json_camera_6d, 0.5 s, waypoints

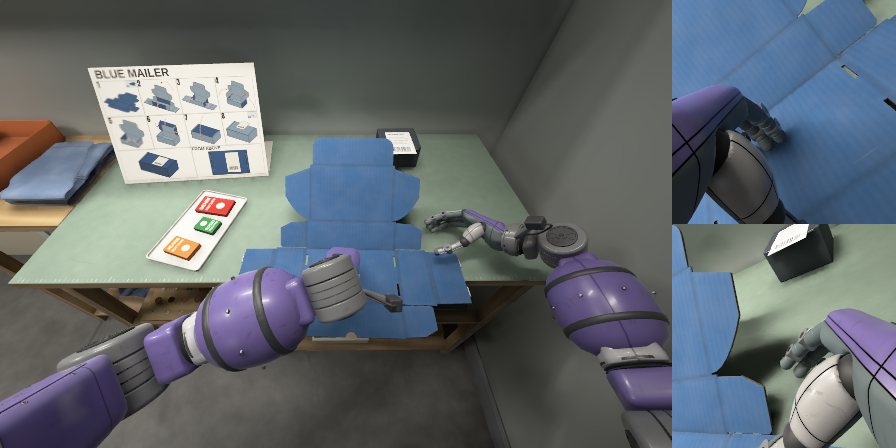R 230 28 601, -87 35 35, 3 -67 74, 75, tips 15 2 125, 21 92 125, 4 92 125, -12 92 121. L 23 130 544, 0 65 76, -10 75 -65, 83, tips 15 3 124, 21 -96 125, 4 -96 125, -12 -96 122. Base. Head 0 50. Camera 518, 0 -64 -77
{"right": {"position": [0.230, 0.028, 0.601], "rotation": [-0.496, -0.653, -0.573, 0.030, -0.672, 0.740], "gripper": 0.075, "thumb": [0.015, 0.002, 0.125], "index": [0.021, 0.092, 0.125], "middle": [0.004, 0.092, 0.125], "ring": [-0.012, 0.092, 0.121]}, "left": {"position": [0.023, 0.130, 0.544], "rotation": [0.995, 0.075, -0.066, -0.100, 0.754, -0.649], "gripper": 0.083, "thumb": [0.015, 0.003, 0.124], "index": [0.021, -0.096, 0.125], "middle": [0.004, -0.096, 0.125], "ring": [-0.012, -0.096, 0.122]}, "base": [0.000, 0.000, 0.000], "head": [0.001, 0.873]}

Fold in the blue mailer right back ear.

{"right": {"position": [0.197, 0.033, 0.598], "rotation": [-0.495, -0.657, -0.569, 0.039, -0.671, 0.741], "gripper": 0.075, "thumb": [0.015, 0.001, 0.125], "index": [0.022, 0.092, 0.125], "middle": [0.004, 0.092, 0.125], "ring": [-0.012, 0.093, 0.121]}, "left": {"position": [0.023, 0.135, 0.549], "rotation": [0.995, 0.075, -0.067, -0.100, 0.740, -0.665], "gripper": 0.084, "thumb": [0.015, 0.002, 0.124], "index": [0.021, -0.097, 0.125], "middle": [0.004, -0.098, 0.126], "ring": [-0.012, -0.097, 0.122]}, "base": [0.000, 0.000, 0.000], "head": [0.001, 0.873]}
